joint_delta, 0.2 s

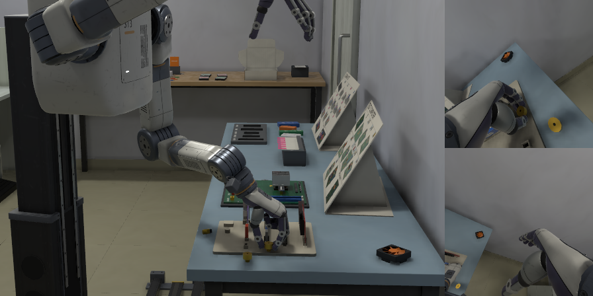R joints 112 18 -78 112 -100 102 -89, 451 17 1336, 0 0 -100, 100 0 0, 96, tips 15 -12 123, 21 106 124, 4 106 125, -13 107 122, -28 104 102. L joints -6 19 -36 110 -19 -72 56, 406 132 827, 0 0 -100, -97 -23 0, 16, tips 15 -29 124, 24 -60 126, 6 -59 125, -10 -40 66, -21 -39 59. Torso joints 845. Base. Camera 749 -1410 1431, -28 93 -23, 96 29 0

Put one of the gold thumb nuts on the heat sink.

L500500500500500500500484t501490497i499503498m500503499r500500497l501499497 B500500500
